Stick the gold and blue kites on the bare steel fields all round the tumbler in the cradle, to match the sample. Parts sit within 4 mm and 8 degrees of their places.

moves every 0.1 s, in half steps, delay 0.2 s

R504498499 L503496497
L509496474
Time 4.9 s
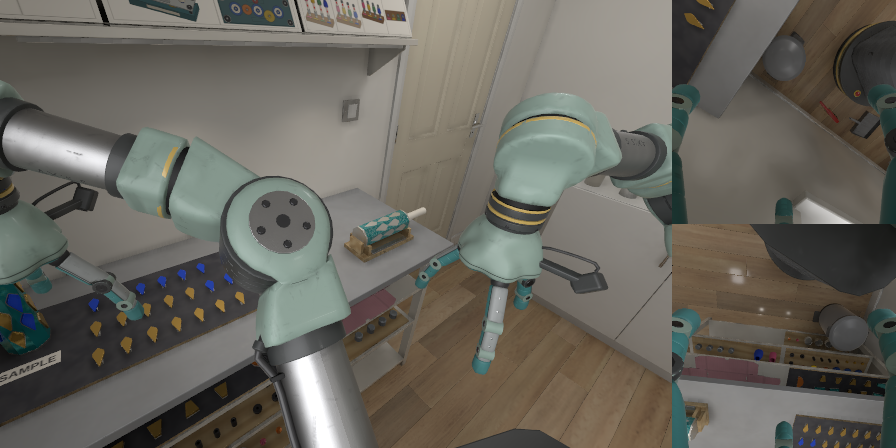C533 R552577322500600500403500474142t500418647i571541647m429541647e620533337 L423571308500600500597500526142t500582647i571459647m429459647e489538306

L520496435
L528496401
L535496381e529472485
L535498374e525468478
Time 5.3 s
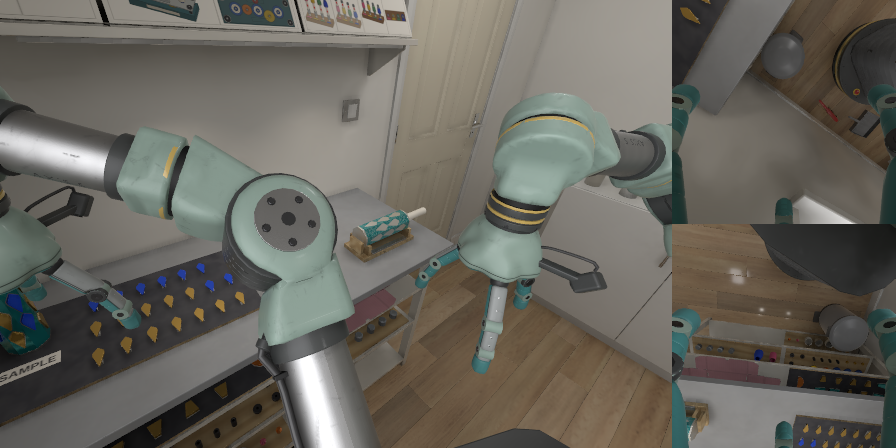C533 R552577323500600500403500474142t500418647i571541647m429541647e620533337 L424571303500600500597500526142t500582647i571459647m429459647e490537306

L535498374
R501498498 L528498399
L519498438
L510498472
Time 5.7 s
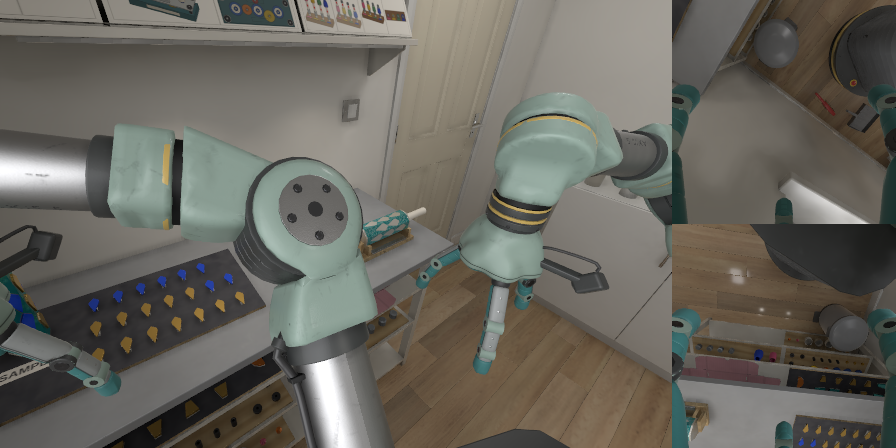C533 R553577322500600500403500474142t500418647i571541647m429541647e620533337 L430571283500600501597500526142t500582647i571459647m429459647e494532302

hold
hold
hold
hold
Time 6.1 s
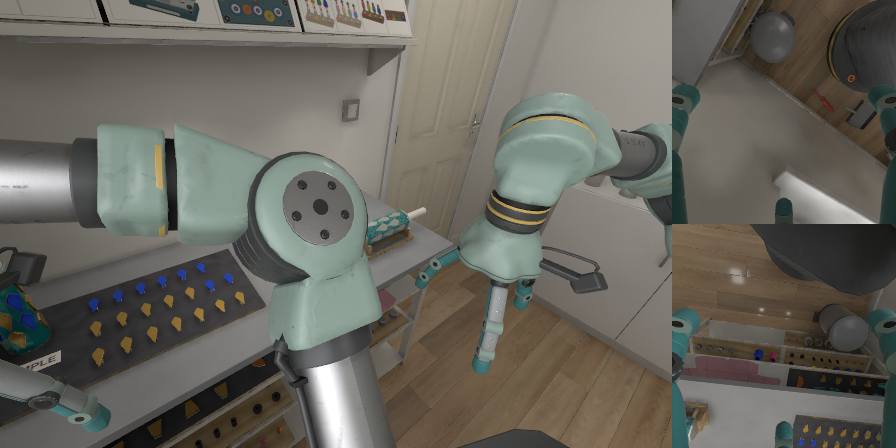C533 R552577322500600500403500474142t500418647i571541647m429541647e620533337 L431571278500600500597500526142t500582647i571459647m429459647e495530301

hold
L503494497
L505494496
L505494496
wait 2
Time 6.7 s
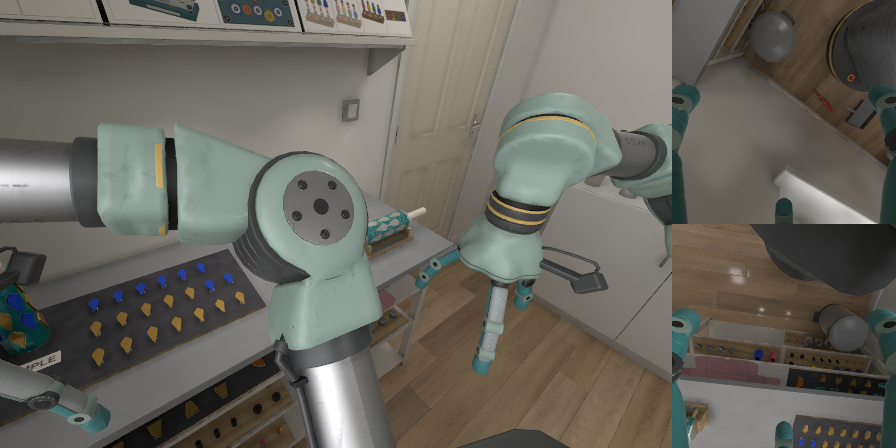C533 R552577322500600500403500474142t500418647i571541647m429541647e620533337 L431571277500600500597500526142t500582647i571459647m429459647e495530301

hold
R504496499 L504494499
R504484499e499488502 L504482499e501486502
R504466499e499470502 L504466499e501470502
R501448498e500452500 L503446497e500452500
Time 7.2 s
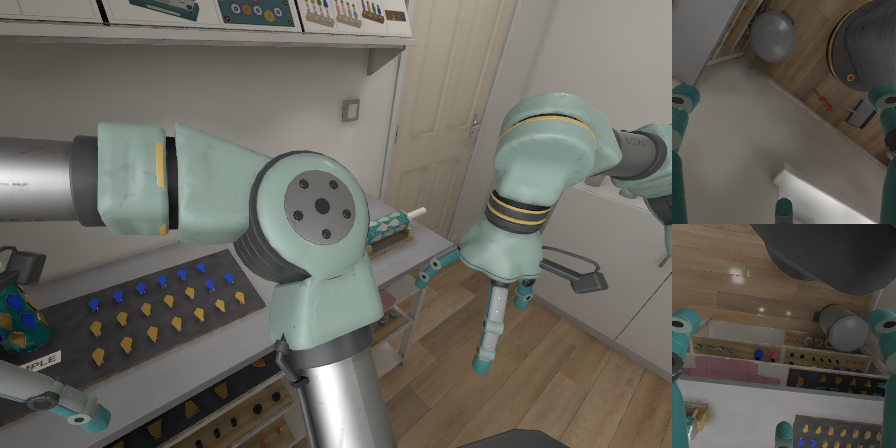C533 R552577322500600500403500474142t500418647i571541647m429541647e620533337 L431571277500600500597500526142t500582647i571459647m429459647e495529300

R503436497e499442498 L503434497e499444498
R503432497e499440496 L503430497e499442498
R503436497e499442498 L501434498e498444501
R502444499e499448502 L502444499e499448504
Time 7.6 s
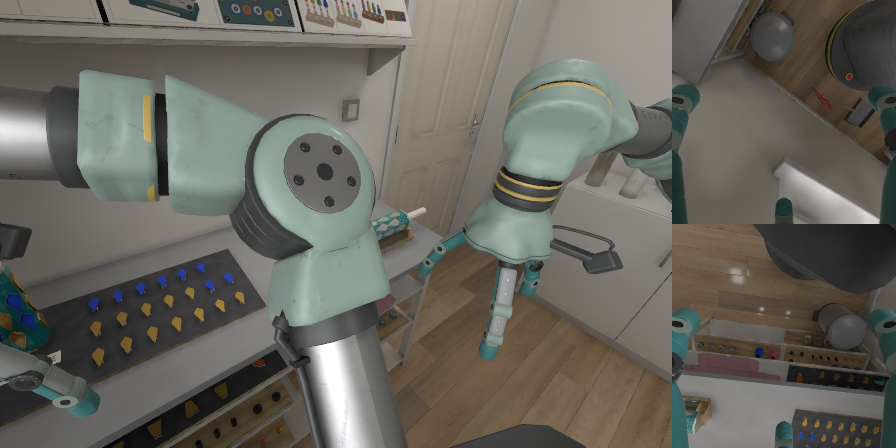C533 R552569322500600500403500474142t500418647i571541647m429541647e620526336 L432562277500600500597500526142t500582647i571459647m429459647e495523300

R502460499e499458509 L502458499e499456511
hold
hold
hold
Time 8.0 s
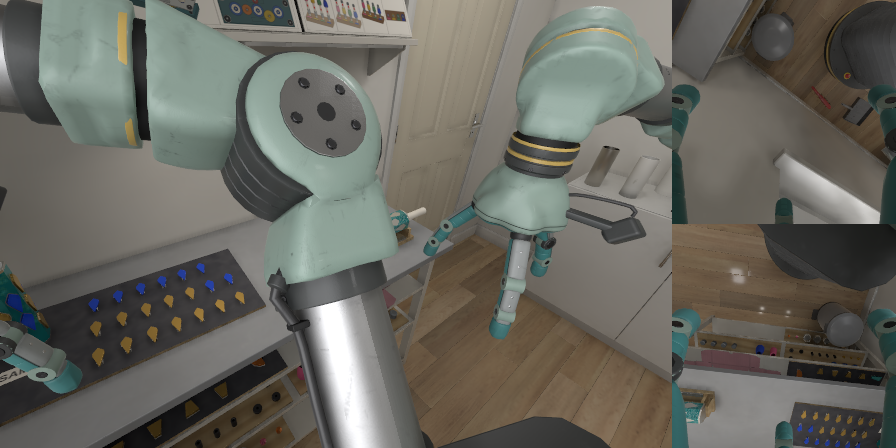C533 R552561322500600500403500474142t500418647i571541647m429541647e620517336 L431554277500600500597500526142t500582647i571459647m429459647e495514300

R503496497
hold
hold
hold
B503500499
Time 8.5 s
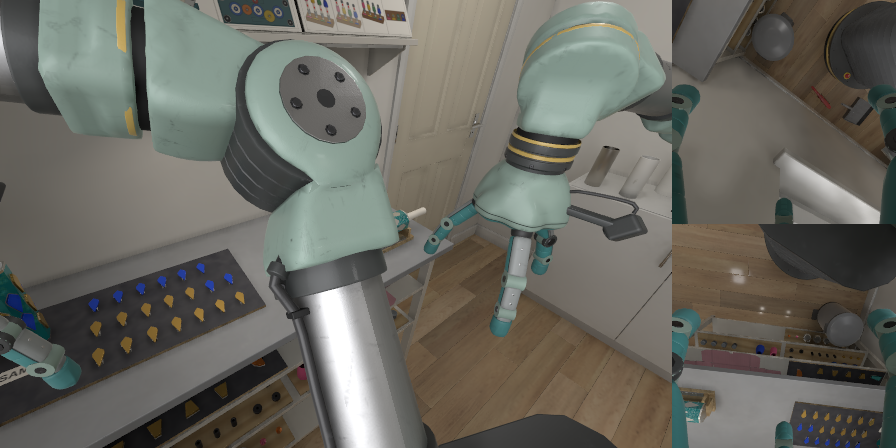C533 R552560322500600500403500474142t500418647i571541647m429541647e620516337 L431554277500600500597500526142t500582647i571459647m429459647e495512300

B509501496
B516502491
B524504487
B531504485
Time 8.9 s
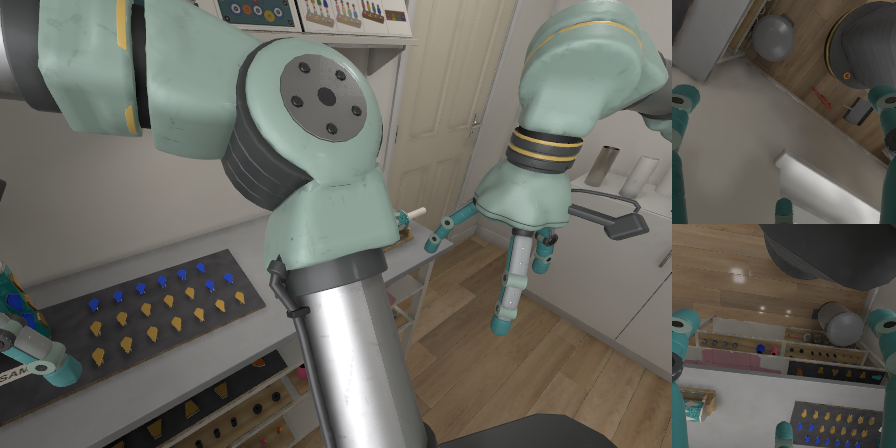C533 R553560323500600500403500474142t500418647i571541647m429541647e619516338 L431553278500600500597500525142t500582647i571459647m429459647e495512302

B538505482
B543505479
B547506476
B551506474
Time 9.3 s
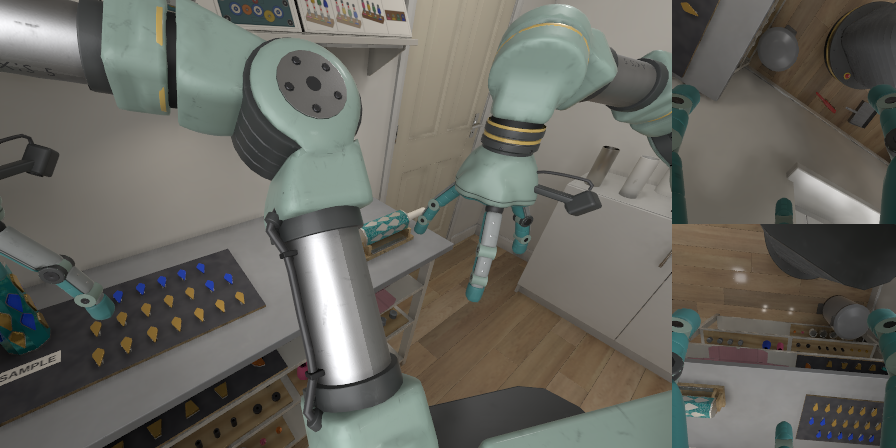C533 R551560337500600500402500479142t500418647i571541647m429541647e618516348 L428554298500600500598500521142t500582647i571459647m429459647e492512318

B554506473
B555506472
B556507472
B556507472
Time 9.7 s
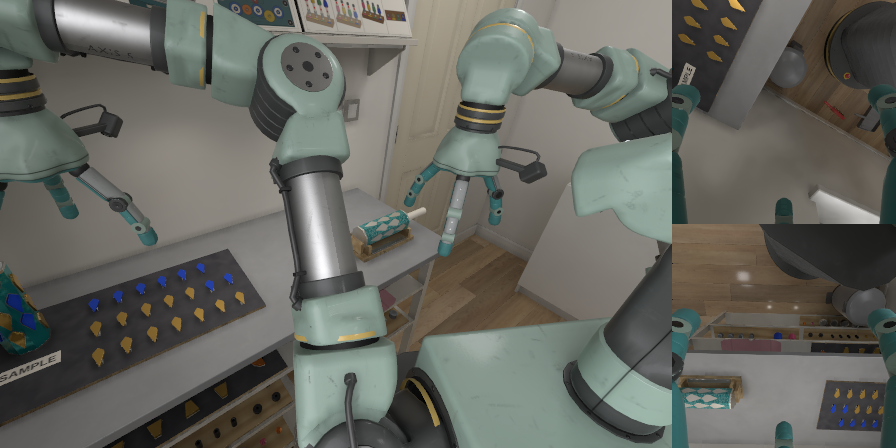C533 R550560358500600500401500486142t500418647i571541647m429541647e618516364 L424553328500600500599500514142t500582647i571459647m429459647e490512343

B554506473
B551506475
B548506476
B543505478
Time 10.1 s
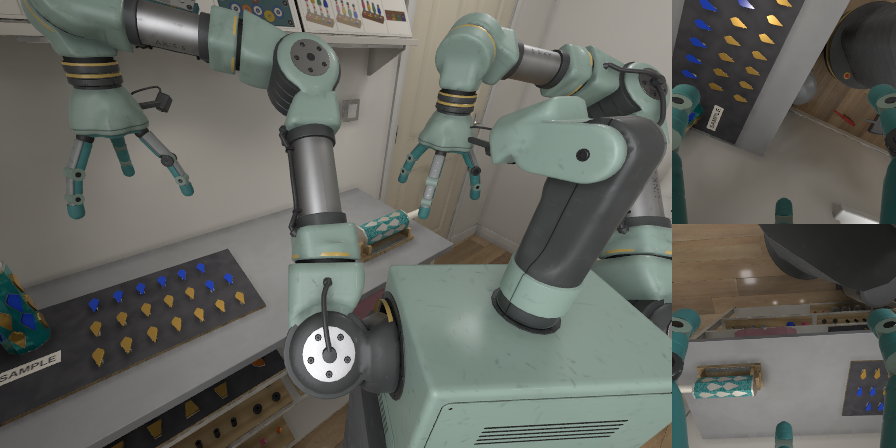C533 R550560383500600500400500495142t500418647i571541647m429541647e619516382 L423554364500600500600500505142t500582647i571459647m429459647e490512372

B537505481
B531504485
B525503488
B517502491
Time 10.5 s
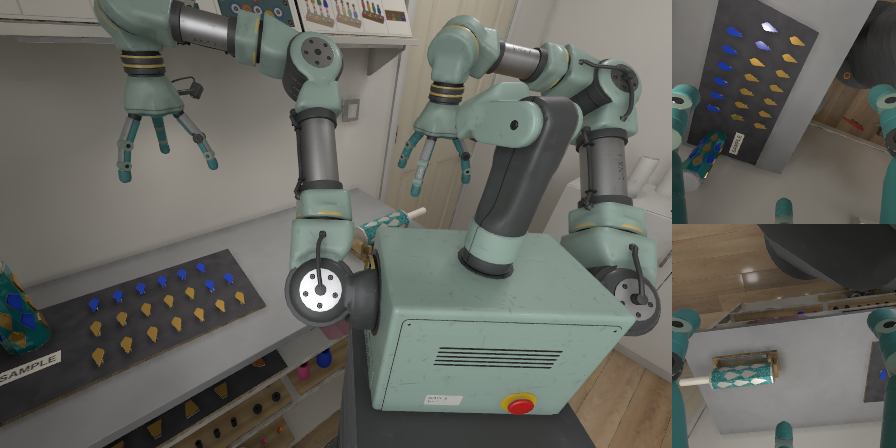C533 R553560402500600499400500501142t500418647i571541647m429541647e621515396 L424554391500600500600500499142t500582647i571459647m429459647e492512395

B509502495
hold
hold
hold
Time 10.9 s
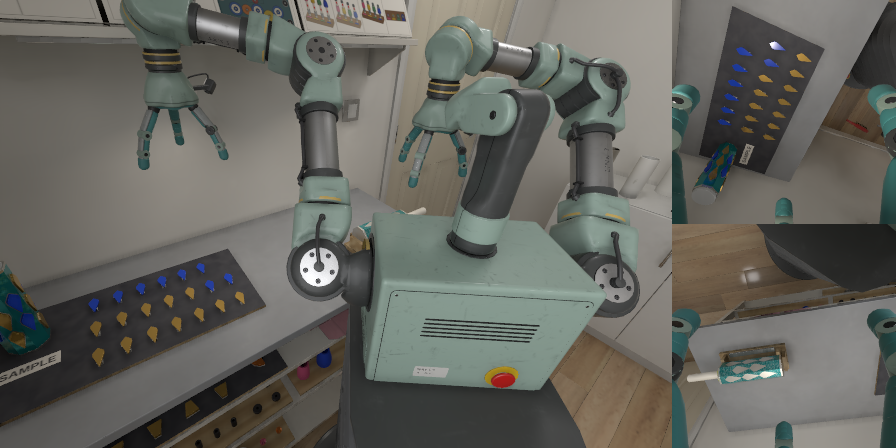C533 R554560410500600499400500504142t500418647i571541647m429541647e622515402 L425554402500600500600500496142t500582647i571459647m429459647e493512404

hold
hold
hold
hold
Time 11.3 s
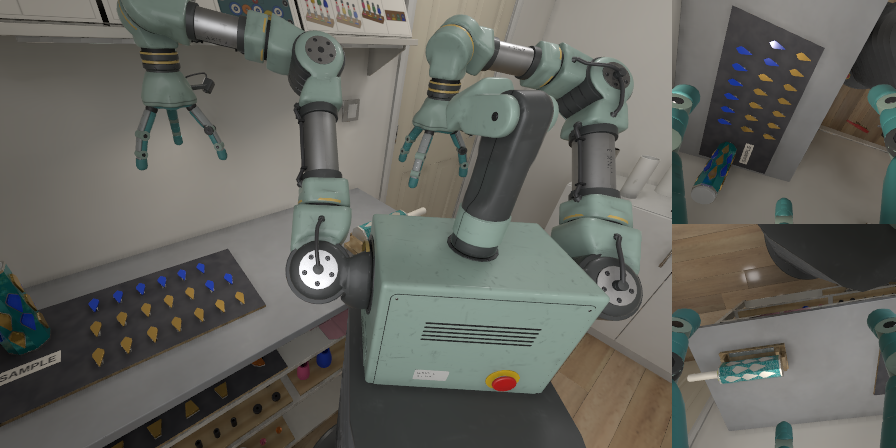C533 R554560408500600500400500504142t500418647i571541647m429541647e622515402 L425553401500600500600500496142t500582647i571459647m429459647e493512405

hold
hold
hold
hold
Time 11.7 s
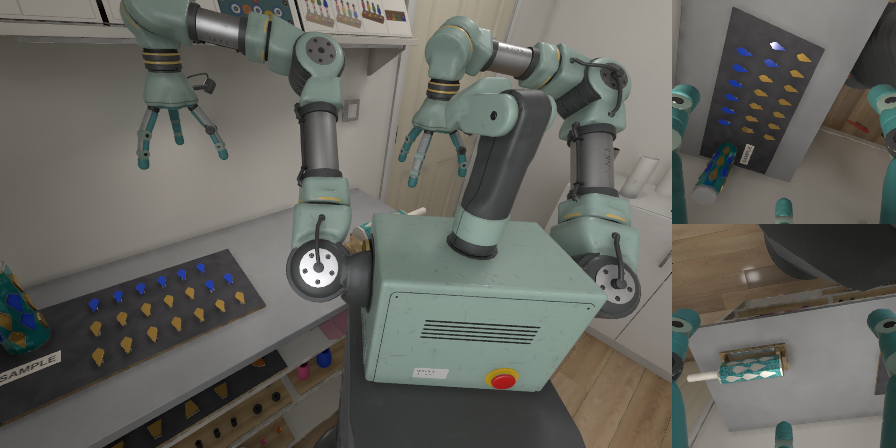C533 R554560409500600500400500504142t500418647i571541647m429541647e622516403 L425554402500600500600500496142t500582647i571459647m429459647e493512405

hold
L502498499
hold
hold
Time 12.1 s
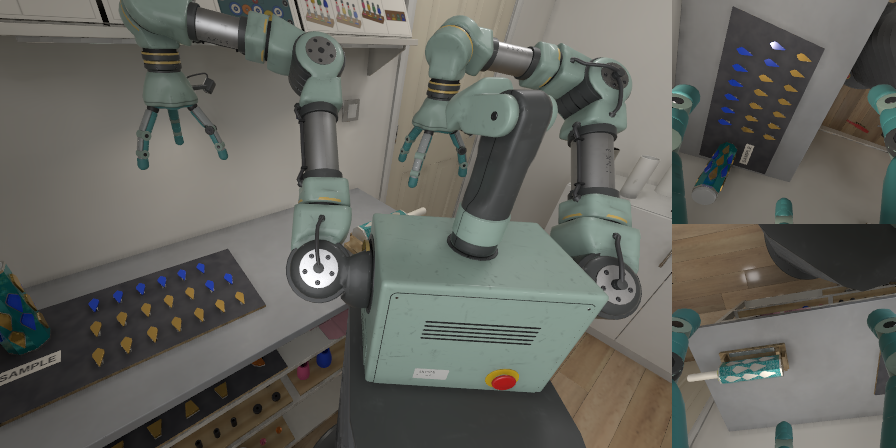C533 R554560409500600500400500504142t500418647i571541647m429541647e622516403 L425553402500600500600500496142t500582647i571459647m429459647e493512405

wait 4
L503498495498500501500
L501502491496500499500
L502508485491500499500
L500514479487502498500e492520521
L498520471482502497500e488528529
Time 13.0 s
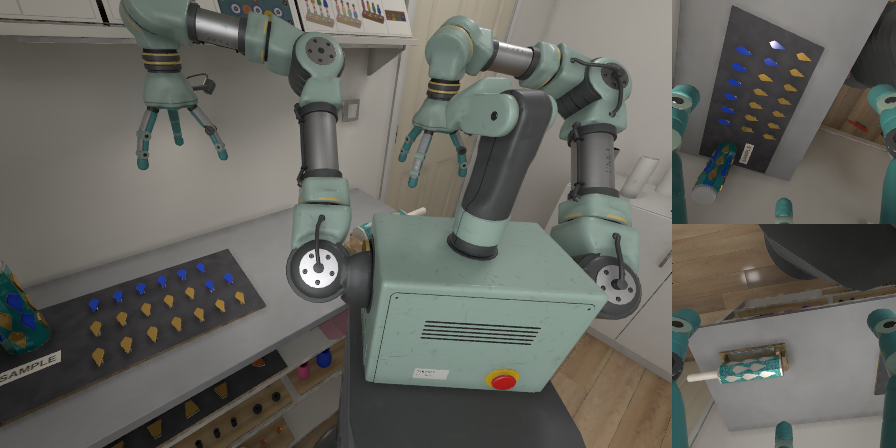C533 R554560409500600500400500504142t500418647i571541647m429541647e622516403 L425554402500600499600500496142t500582647i571459647m429459647e493512405

L498524465477502494500e483536534
L499528456475502493500e481542535
L502530451470502490500e479548540
L503530443465502490500e477556542
